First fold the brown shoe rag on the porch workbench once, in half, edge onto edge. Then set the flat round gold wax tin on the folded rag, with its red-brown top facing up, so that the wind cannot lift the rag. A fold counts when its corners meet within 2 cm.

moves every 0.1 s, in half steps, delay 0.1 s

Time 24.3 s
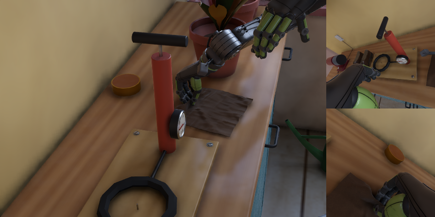C534 R508674511499600500414499551002t515539624i521557625m504555625r487553622l472555609e585631553 L555603451501600500594499535096t515512623i521394624m504394625r487393622l472396602e601552385

Rt500503500i500496500m500496500r500495500l500495500
R508506498t500504500i500495500m500495500
Rt500505500i500494500m500495500
Rt500506500i500499500m500495500
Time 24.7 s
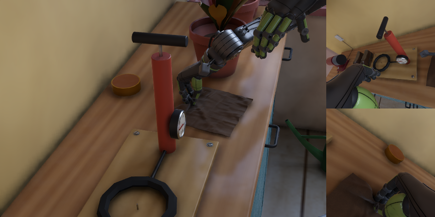C534 R509674510499600500414499551000t515540625i521554626m504551626r487548622l472549609e585631553 L555603451501600500594499535096t515512623i521394624m504394625r487393622l472396602e601552385

Rt501508498i500494498m500497499
Rt502517494i499490496m501495497
R505508499t503527490i498484494m501491496
hold
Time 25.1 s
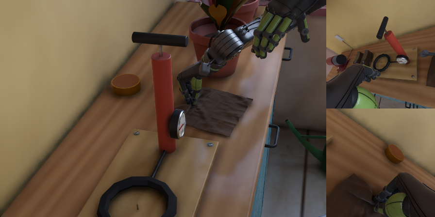C534 R509674510499600500414499551000t515540626i521552626m504550626r487547622l472549609e585631553 L555603451501600500594499535096t515512623i521394624m504394625r487393622l472396602e601552385

R509504496
R518492492501500498500
R526480487
R527466485t504527490
